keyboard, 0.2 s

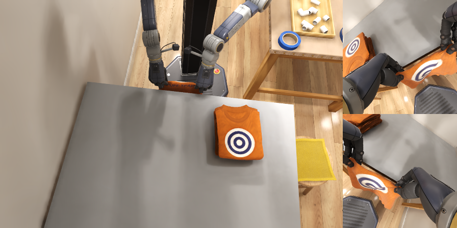R -44 1079 622, 22 97 10, -7 12 -99, 0, tips 19 40 125, 22 55 127, 4 54 124, -12 46 122, -28 49 109. L 114 1079 602, -10 98 17, 13 -16 98, 0, tips 12 -40 123, 22 -55 127, 1 -56 126, -12 -47 122, -28 -49 109. Base. Camera 1890, -1 92 39, 100 1 0

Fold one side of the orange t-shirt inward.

R> a2 f1 s13 i1 L> a2 f2 s14 i1 x1
